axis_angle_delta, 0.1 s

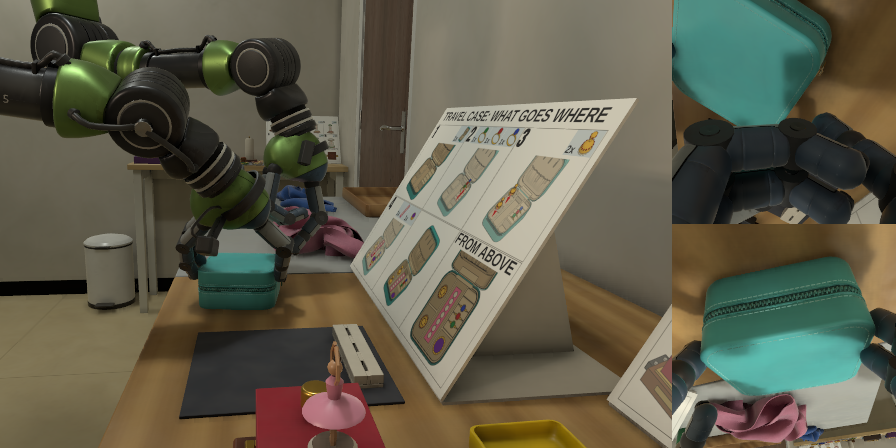R 468 0 851, -6 53 -85, -100 -1 6, 91, tips 0 -53 145, 12 56 147, -12 55 146. L 512 43 881, -16 -32 -93, 87 41 -29, 0, tips 0 26 145, 12 22 98, -12 22 98. Base. Camera 633 -632 1040, -6 98 -20, 100 7 3

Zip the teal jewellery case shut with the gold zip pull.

right position: 0.0 0.0 0.0; rotation: -0.67 -0.70 0.26 0.2; gripper: 7.6; thumb: 0.0 3.0 -0.3; index: 0.0 -2.6 -0.1; middle: 0.0 -2.5 -0.1
left position: -0.3 -0.5 -0.1; rotation: -0.52 0.73 0.45 0.6; thumb: 0.0 -0.1 0.0; index: 0.0 0.0 0.0; middle: 0.0 0.0 0.0
base: 0.0 0.0 0.0
